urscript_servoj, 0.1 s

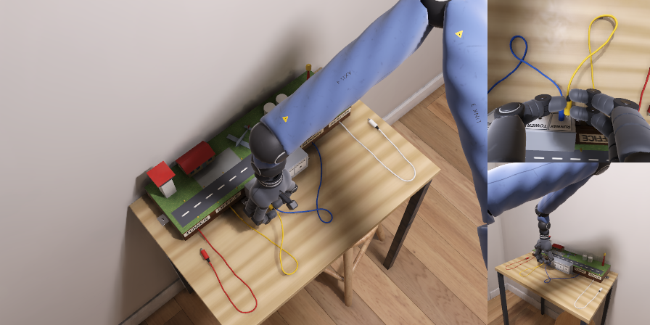R joints -14 116 -12 121 -54 8 87, 503 -632 54, 1 0 -100, 80 60 0, 3, tips 0 -15 159, 15 10 160, -15 13 160. Torso joints 632. Base. Camera 482 -32 1384, 6 -49 -87, -100 3 -8
servoj([-0.2489, 2.0216, -0.2156, 2.1044, -0.9384, 0.1333, 1.5201])
rq_move(249)
set_thumb([0.000, -0.015, 0.159])
set_index([0.015, 0.010, 0.160])
set_middle([-0.015, 0.013, 0.160])
set_torso([0.632])
set_base([0.000, 0.000, 0.0000])

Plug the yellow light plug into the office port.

servoj([-0.1556, 2.1131, -0.4370, 2.1230, -0.7955, 0.1664, 1.4802])
rq_move(255)
set_thumb([0.000, -0.002, 0.151])
set_index([0.015, 0.001, 0.154])
set_middle([-0.015, 0.001, 0.154])
set_base([0.000, 0.000, -0.0006])
